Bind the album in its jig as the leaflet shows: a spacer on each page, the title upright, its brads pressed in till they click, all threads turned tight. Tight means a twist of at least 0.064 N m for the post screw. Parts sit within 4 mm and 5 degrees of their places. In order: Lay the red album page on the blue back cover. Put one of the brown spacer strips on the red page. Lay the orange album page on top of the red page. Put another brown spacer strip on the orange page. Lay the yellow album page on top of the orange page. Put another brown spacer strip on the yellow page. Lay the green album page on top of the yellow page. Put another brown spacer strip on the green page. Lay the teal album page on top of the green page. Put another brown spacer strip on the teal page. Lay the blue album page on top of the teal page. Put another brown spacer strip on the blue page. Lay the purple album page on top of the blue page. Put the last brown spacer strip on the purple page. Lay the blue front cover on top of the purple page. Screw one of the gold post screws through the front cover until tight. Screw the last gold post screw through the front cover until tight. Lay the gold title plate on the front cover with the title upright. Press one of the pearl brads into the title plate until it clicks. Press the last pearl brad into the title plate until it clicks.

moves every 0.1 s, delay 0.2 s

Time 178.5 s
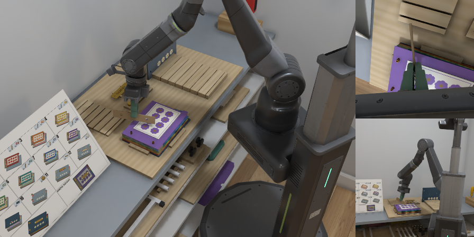C544 R468766531489597478529525593002e528633531

R512508494497511499500
R505507497498505499500
R502505500
R501501500500500500500
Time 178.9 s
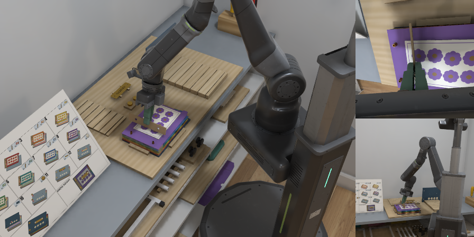C544 R475769527485596475549529582002e530632530

hold
hold
R501500501
hold
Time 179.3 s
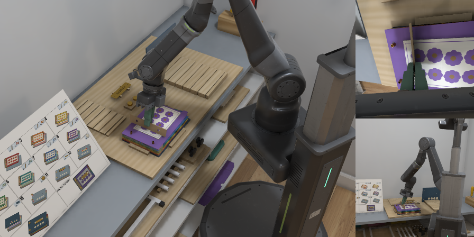C544 R475770526485596475550529581002e529633530

R501500500500500500540
R501499500500500500540
R501499500500500500540
R501499500500500500540
R501500500500500500540
R501500500500500501528
hold
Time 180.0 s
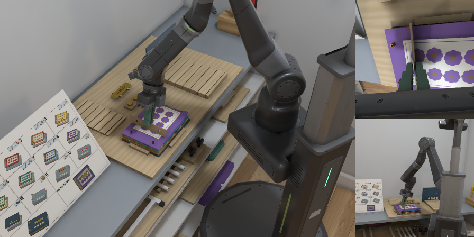C544 R475770526485596475550529581017e529633529

R501499501500500500500
R501501501502500498500
R501503502506500496500
R502506503510500494500
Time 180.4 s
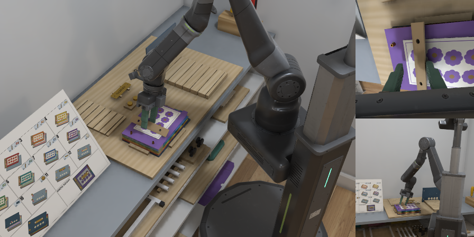C544 R476770526485596475550529581042e529633530

R503507503514500492500
R503507504514500492500
R503506504511500494500
R503504504507500496500
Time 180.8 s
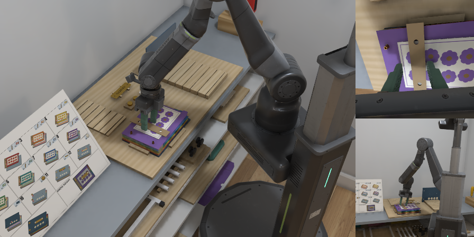C544 R476773528495600491552510585045e526635523

hold
hold
hold
hold
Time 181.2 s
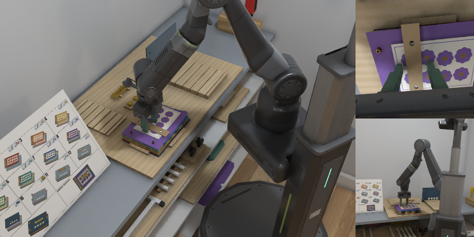C544 R477774529500600500552500585045e524637521

hold
R500500501
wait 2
R501500500
hold
R501500500500500500460
R501500500500500500460
R501500500500500500460
hold
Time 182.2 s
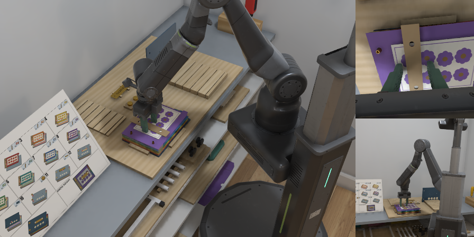C544 R477775529500600500552500585045e524637521

R501500500500500500468
hold
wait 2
R499496495
R497492489
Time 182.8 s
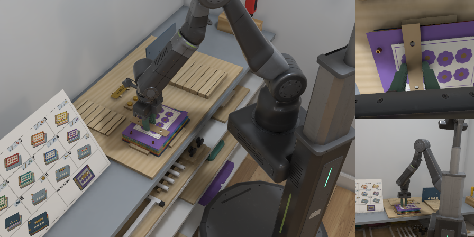C544 R477775529500600500552500585027e524637521

R494490482
R491491478
R490495477
R490499480
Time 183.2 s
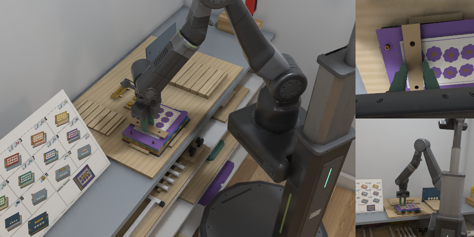C544 R475772524500600500552500585027e526636519

R493501488
R497502494
hold
R500500500
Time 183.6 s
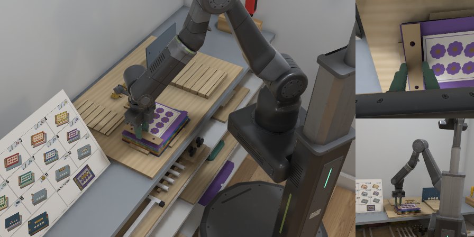C544 R471771516500600500552500585027e525638515

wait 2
R501500501
R501501501
R501503501
R500504500
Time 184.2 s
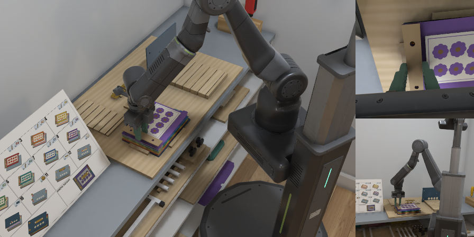C544 R471772515500600500552500585027e524638515

R500504500
R501504500
hold
hold
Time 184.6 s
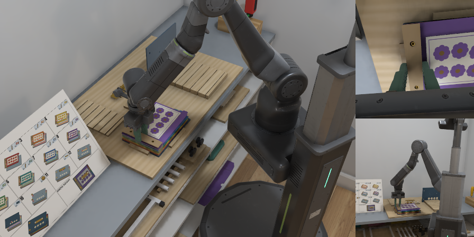C544 R470774515500600500552500585027e523639514

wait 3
R501500501
R501501501500500500510
R501501501500500500507
hold
hold
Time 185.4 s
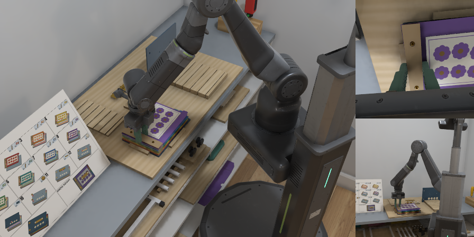C544 R471774515500600500552500585027e523639514

hold
hold
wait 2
R500498501
R501489503
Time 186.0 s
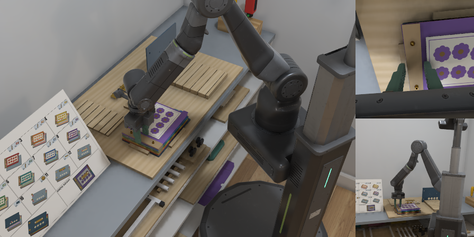C544 R471774516500600500552500585034e523639514

R503480507500498502490
R508474519499494505500
R511472533498490508500
R514474544497486511500
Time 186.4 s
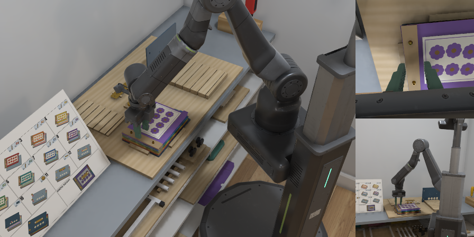C544 R472767519497600499549502587034e529634518

R515476550497484513500
R516477552497483514500
R516477552497482514500
R516477552497482514500
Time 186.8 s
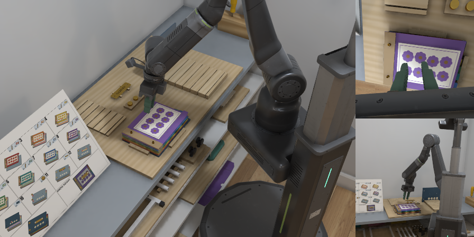C544 R478757540479597491526514595024e544625531

R517477552498482513500
R517477552498482514500
R516478552497482514500
R513481553497482514500
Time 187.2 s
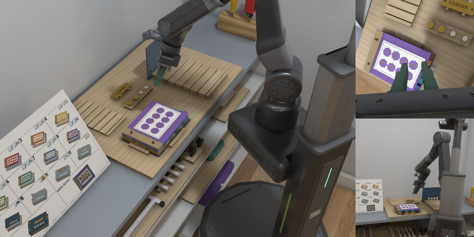C544 R485747562463591479497521598024e557621543

R511484554498482514500
R507488556498482514500
R505491557497482514500
R504493557497482513500
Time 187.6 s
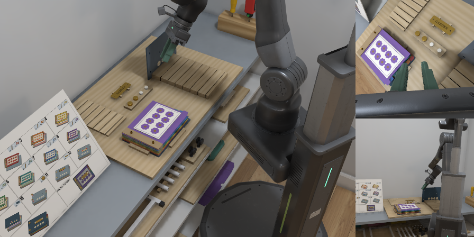C544 R489740583453582466471522593024e558622553

R504494557497483513500
R503494557497483514500
R504494557497483514500
R505495555497484513500
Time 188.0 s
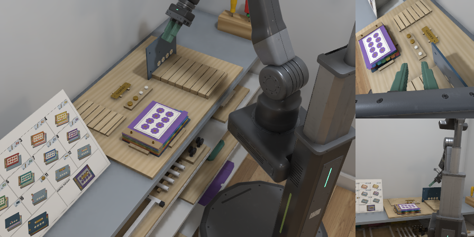C544 R490736611449568447440516578024e552633580

R507497552497484513500
R509502547497486512500
R511507541498488510500
R511509531499490508500
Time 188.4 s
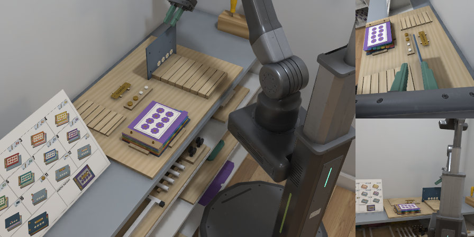C544 R493735632451557434423507563024e549645597

R509509521499493506500
R505505510
hold
hold
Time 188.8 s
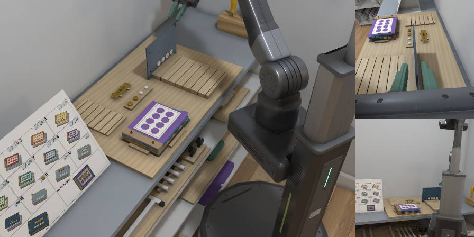C544 R497739645455550426415500552024e549660612

R500500499
hold
hold
R500499498
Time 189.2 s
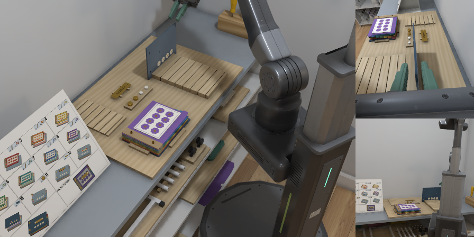C544 R497739645454550426415500553024e549660612

R499499498
hold
hold
hold
R500505499
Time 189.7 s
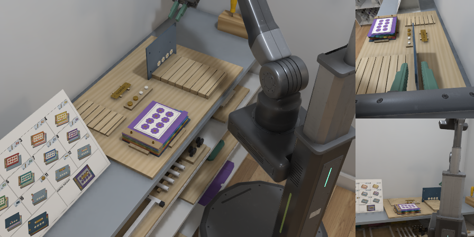C544 R497739645454550426415500553024e548660612

R500512499
R500519499
R500522500
R500520500
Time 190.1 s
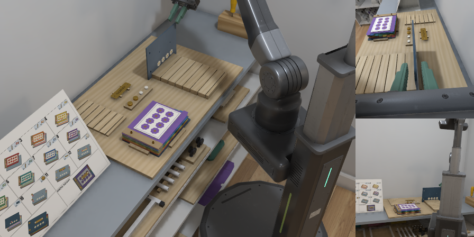C544 R497744645454550426415500553024e548663613

R500514499
R501506498
hold
hold
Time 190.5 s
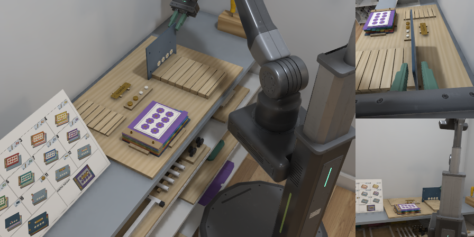C544 R496751645454550426415500553024e547666615

R500500500500500500476
hold
hold
hold
hold
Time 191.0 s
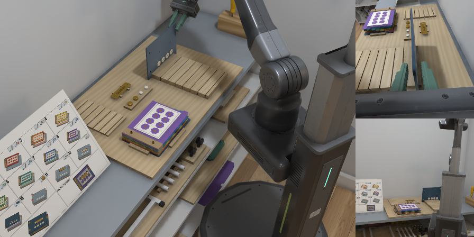C544 R496751645454550426415500553020e547666615

hold
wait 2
R500490498
R500480497
R500473492499501498500
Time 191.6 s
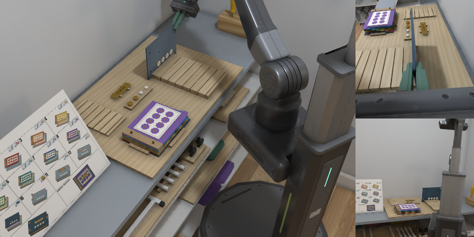C544 R497751645455550426415500553005e547665615

R500471486496502494500
R498477478493502490500
R496486473491503486500
R494493470489505484500
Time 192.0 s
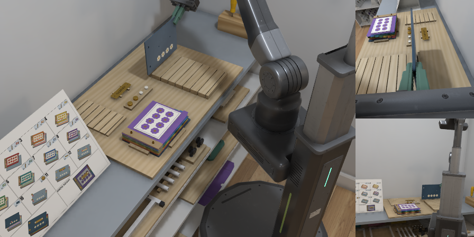C544 R496739641456551426416507554005e547657609

R494496468489505483500
R493499465489504482500
R493501462488504482500
R492504458488503482500
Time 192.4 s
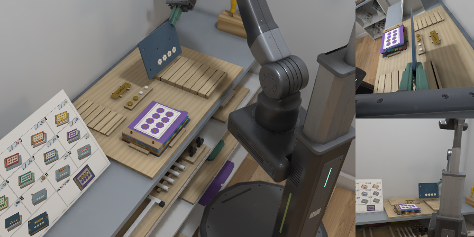C544 R494737628463549421426536556005e544653603

R492506455487502482500
R492508453487502482500
R493509452488502482500
R493510453488501482500
